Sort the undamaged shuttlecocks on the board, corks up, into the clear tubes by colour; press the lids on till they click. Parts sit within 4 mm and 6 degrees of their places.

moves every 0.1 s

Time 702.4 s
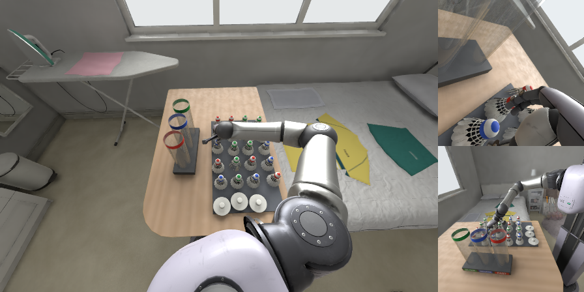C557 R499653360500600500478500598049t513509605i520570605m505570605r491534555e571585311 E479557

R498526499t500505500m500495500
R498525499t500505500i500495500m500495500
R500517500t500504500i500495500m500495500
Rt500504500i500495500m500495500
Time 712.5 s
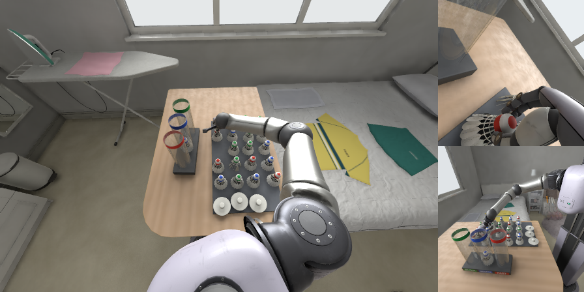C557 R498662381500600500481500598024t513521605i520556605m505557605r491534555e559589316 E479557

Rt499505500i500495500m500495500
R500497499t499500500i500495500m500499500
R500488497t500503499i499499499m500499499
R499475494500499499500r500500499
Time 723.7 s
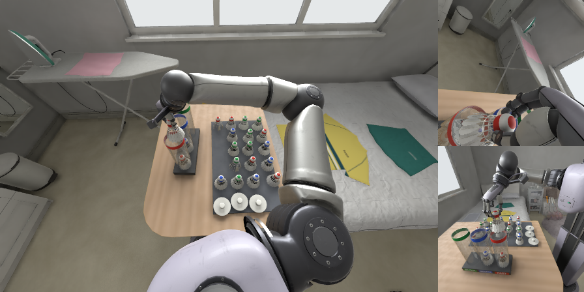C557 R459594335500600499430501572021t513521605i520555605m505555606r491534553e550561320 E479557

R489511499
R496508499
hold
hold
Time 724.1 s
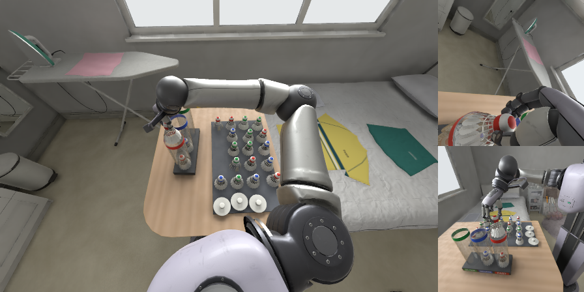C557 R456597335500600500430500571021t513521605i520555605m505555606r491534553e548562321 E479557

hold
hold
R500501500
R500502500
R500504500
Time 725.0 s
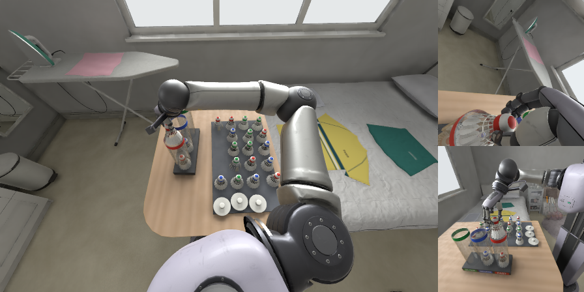C557 R456600335500600500430500571021t513521605i520555605m505555606r491534553e548563321 E479557

R499515498
R499525498
R499534498502500499500
R499539498502500499500
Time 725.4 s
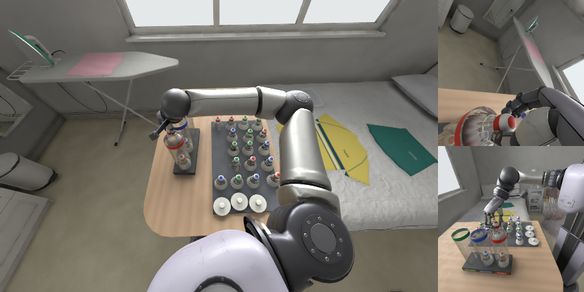C557 R456606335500600501430500571021t513521605i520555605m505555606r491534553e548566321 E479557

R499536497
R499525497
R499514498501500500500
hold
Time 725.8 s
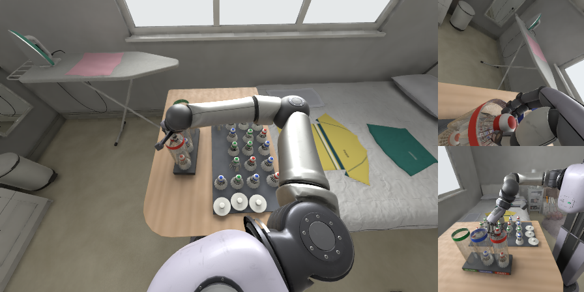C557 R456615334501600502430499571021t513521605i520555605m505555606r491534553e548570321 E479557

hold
hold
hold
R500498499t500502500i500499500m500499500
Rt500501500i500499500m500499500
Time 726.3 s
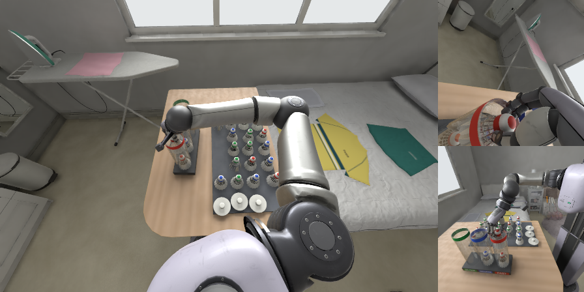C557 R456616335501600502430499571021t513521605i520555605m505555606r491534553e548570321 E479557

R500495499t500498500i500502500m500502500
R500493499t500497500i500503500m500503500
R506487501t500496500i500505500m500504500
R514483504499501500500t500493499i500508500m500509499r500500501
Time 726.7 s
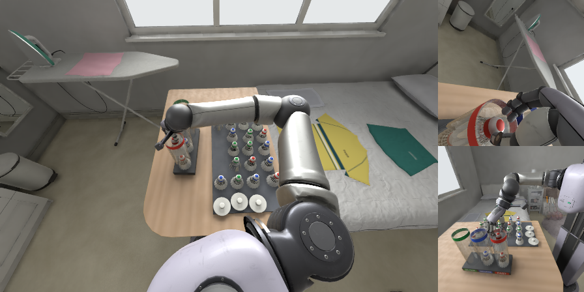C557 R457614335501600502430499571027t513519605i520558605m505558606r491534553e549569321 E479557

R531486510499505500500t500489499i500512500m500513499e530497493
R546493516499510500500r500500502e541501489
R558505520499515501500e550506484
R563514521499517501500m500502500e551510481
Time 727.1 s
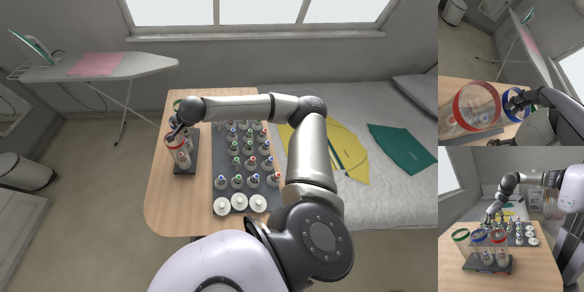C557 R468611339500600501436499577049t513509604i520569605m505570605r491534555e559569319 E479557

R564523521499518500500
R563529521499519500500i500501500
R561533520499519500500
R559537520499519500500
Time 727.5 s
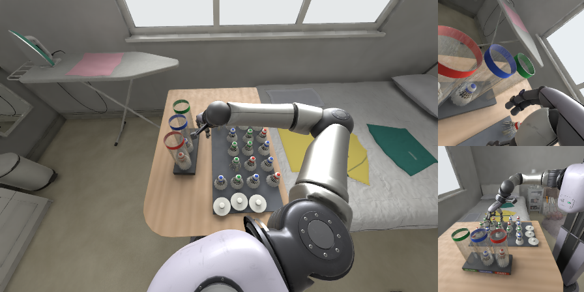C557 R488620346500600500453500588050t513508604i520570605m505571605r491534555e574572311 E479557

R557541519500519499500
R555544518500519499500
R552547517500519499500
R550549517500519500500
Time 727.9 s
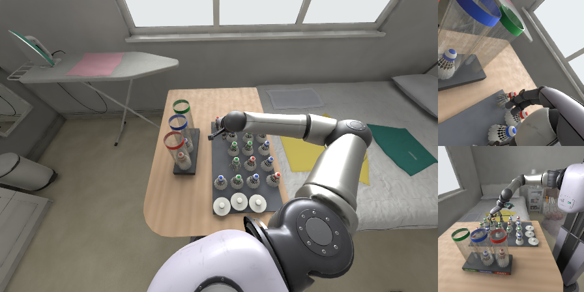C557 R506633352500600500472500596050t513507604i520571605m505571605r491534555e583575305 E479557

R545551515500518500500e512515487
R539550513500516500500
R529543509500511499500
R519534506501507500500
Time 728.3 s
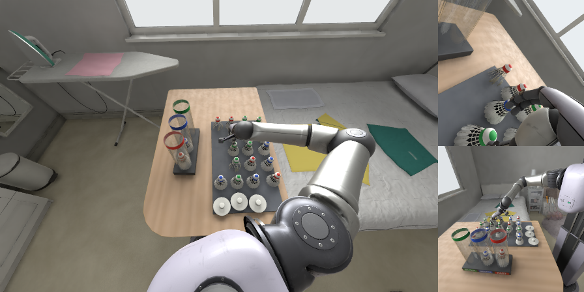C557 R519649357500600499489501599050t513507604i520571605m505571605r491534555e585579302 E479557

R510521502
hold
hold
hold
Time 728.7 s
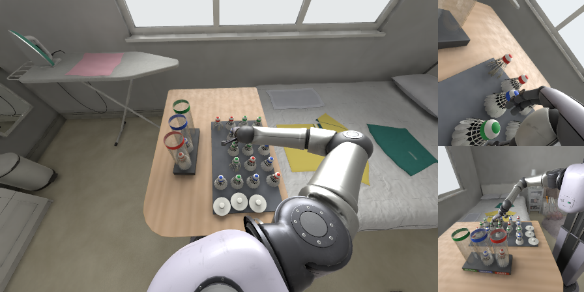C557 R521654358500600500492500600050t513507604i520571605m505571605r491534555e586581301 E479557

R499500500
hold
R499501500t500506500i500495500m500496500
R499509499i500494500m500495500
R499519499
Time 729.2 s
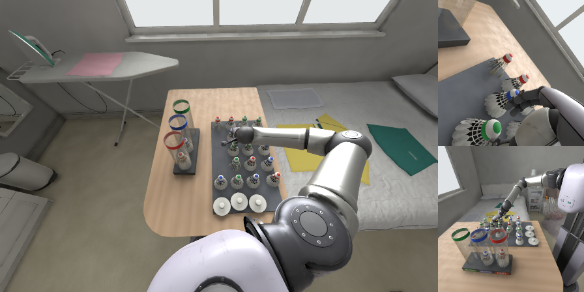C557 R521655358500600500492500600042t513512604i520566605m505567605r491534555e585581302 E479557

R499524499t500505500i500495500m500495500
R500524499i500495500m500495500
R500516500t499504500m500495500
Rt499503500i500496500m500495500
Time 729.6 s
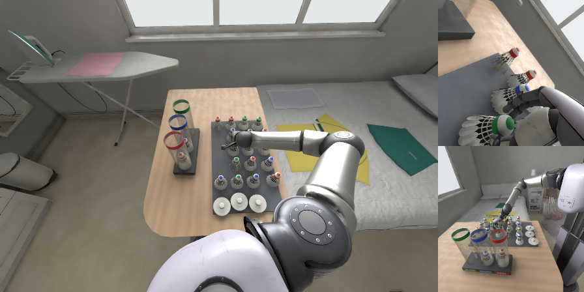C557 R521662358500600500492500600032t513516604i520561605m505561605r491534555e583583303 E479557

Rt500503500i500496500m500495500
Rt500503500i500496500m500496500
R499500499t500503500i500496500m500495500
Rt500504500i500496500m500495500
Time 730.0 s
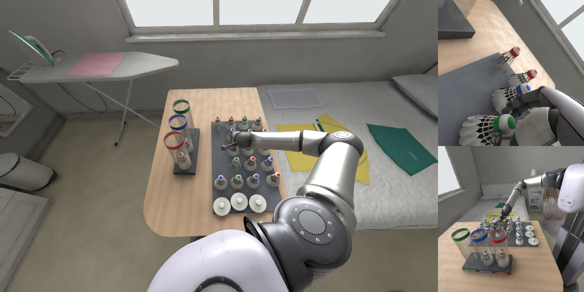C557 R521663358500600500492500600024t513519604i520556605m505556605r491534555e583584303 E479557

Ri500496500
R499498499t500499500i500496500m500500501
R497489500i500496500m500501500
R494478501500499499500t500502500i499500500m500498499
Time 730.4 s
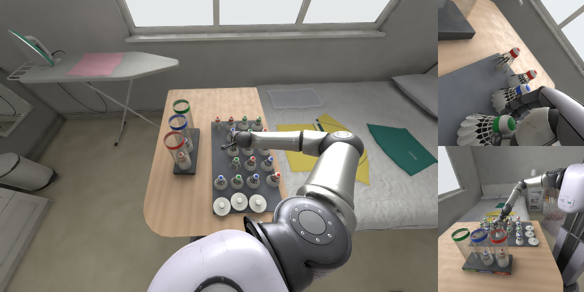C557 R521662358500600500492500600023t512518604i521553605m505555606r491534555e583584303 E479557

R488462504500496500500t500504500r500500499
R482450507500494500500
R475441509500492500500r500500498e497486505
R471438510500491500500i500499500e495485507
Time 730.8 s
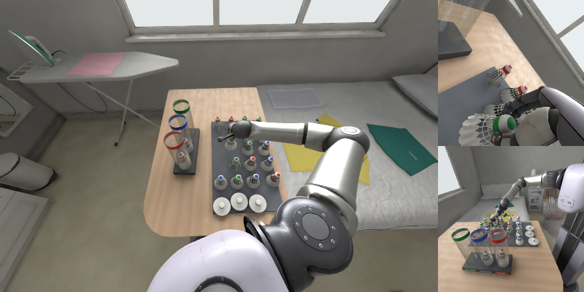C557 R516647360500600500486500599022t513520605i520554605m505554605r491534554e583579304 E479557

R468437511500490500500e491485510
R466437512500489500500e485484514
R464438513500490500500e482483516
R462439513500490500500e477484518
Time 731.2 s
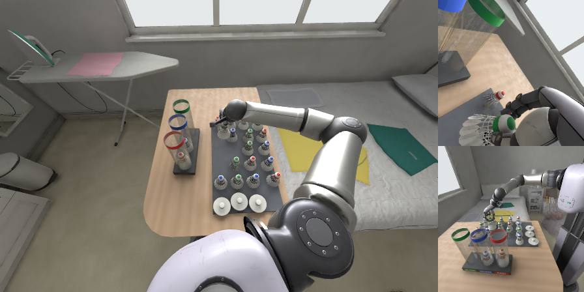C557 R505627364500600500475500597022t513520605i520554606m505554605r491534553e580574307 E479557

R461441514500490500500
R459442515500490500500
R456444516500490500500
R454447516500490500500
